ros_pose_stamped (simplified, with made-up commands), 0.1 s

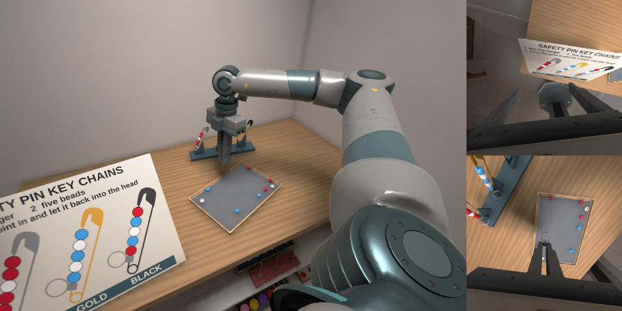R 529 -476 947, 0 9 -100, -100 5 0, 9. L 514 94 1172, 0 0 -100, 0 -100 0, 128. Base. Head -48 37. Camera 114 -66 1402, 54 -59 -60, -74 -67 0
right_pose: {position: {x: 0.5290, y: -0.4758, z: 0.9473}, orientation: {x: -0.689, y: 0.723, z: 0.032, w: 0.030}}
right_gripper: {position: 0.0092}
left_pose: {position: {x: 0.5142, y: 0.0942, z: 1.1717}, orientation: {x: -1.000, y: -0.001, z: 0.001, w: 0.001}}
left_gripper: {position: 0.1280}
base: {forward: 0.0000, left: 0.0000, turn_left: 0.000}
head: {pan: -0.831, tilt: 0.643}

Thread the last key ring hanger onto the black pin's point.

right_pose: {position: {x: 0.5443, y: -0.4999, z: 0.9639}, orientation: {x: -0.596, y: 0.802, z: 0.021, w: 0.030}}
right_gripper: {position: 0.0072}
left_pose: {position: {x: 0.5142, y: 0.0943, z: 1.1716}, orientation: {x: -1.000, y: -0.001, z: 0.001, w: 0.000}}
